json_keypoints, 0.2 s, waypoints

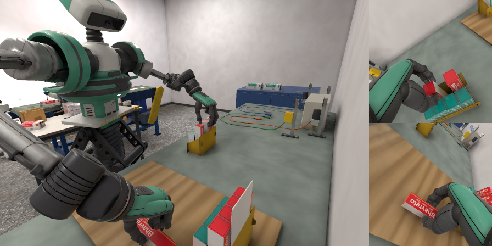R 435 -448 49, 1 0 -100, 42 91 1, 23, tips 15 27 124, 23 66 125, 7 66 125, -10 43 56, -22 42 51. L 475 21 119, 2 -11 -99, -94 34 -6, 26, tips 14 -26 124, 23 -66 125, 6 -67 125, -10 -43 56, -22 -42 51. Base. Camera 590 -684 376, -27 90 -33, 96 27 -5
{"right": {"points": [433.8, -448.1, 168.7, 426.1, -467.6, 48.5, 444.2, -428.3, 48.8], "thumb": [15.4, 27.5, 124.1], "index": [23.3, 65.8, 125.3], "middle": [6.6, 65.7, 124.7], "ring": [-10.1, 43.4, 55.7], "little": [-22.0, 41.9, 50.9]}, "left": {"points": [471.7, 34.8, 238.1, 453.3, 29.1, 117.5, 496.2, 13.7, 120.3], "thumb": [14.5, -25.7, 123.9], "index": [23.4, -66.1, 125.4], "middle": [6.3, -66.5, 125.2], "ring": [-10.0, -43.1, 55.8], "little": [-21.9, -42.3, 50.9]}, "base": [0.0, 0.0, 0.000]}

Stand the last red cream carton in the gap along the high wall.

{"right": {"points": [430.8, -423.8, 203.9, 428.9, -432.2, 83.4, 442.9, -407.7, 84.8], "thumb": [16.4, 37.7, 121.8], "index": [22.6, 60.6, 124.1], "middle": [6.4, 60.9, 123.0], "ring": [-10.2, 43.7, 55.5], "little": [-21.5, 41.5, 51.4]}, "left": {"points": [471.9, 34.6, 240.2, 452.4, 29.4, 119.5, 497.5, 13.3, 122.5], "thumb": [14.5, -24.3, 123.9], "index": [23.4, -68.5, 125.4], "middle": [6.3, -68.4, 125.2], "ring": [-10.4, -42.7, 55.7], "little": [-21.3, -41.4, 51.5]}, "base": [0.0, 0.1, 0.000]}
